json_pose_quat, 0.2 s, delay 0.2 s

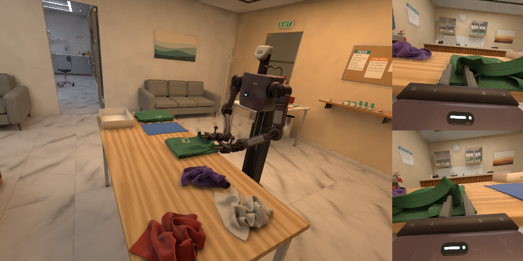R 484 -108 832, 98 0 18, 0 -100 0, 24. L 484 94 831, 98 0 17, 0 -100 0, 27. Base. Camera 1259 1059 1423, -50 -79 -36, -86 49 11
{"right": {"position": [0.484, -0.108, 0.832], "rotation": [0.002, -0.641, -0.001, -0.767], "gripper": 0.024}, "left": {"position": [0.484, 0.094, 0.831], "rotation": [0.001, -0.642, 0.001, -0.766], "gripper": 0.027}, "base": [0.000, 0.000, 0.000]}

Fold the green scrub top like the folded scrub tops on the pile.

{"right": {"position": [0.451, -0.114, 0.832], "rotation": [0.002, -0.647, -0.002, -0.762], "gripper": 0.050}, "left": {"position": [0.451, 0.100, 0.831], "rotation": [0.000, -0.648, 0.001, -0.762], "gripper": 0.050}}
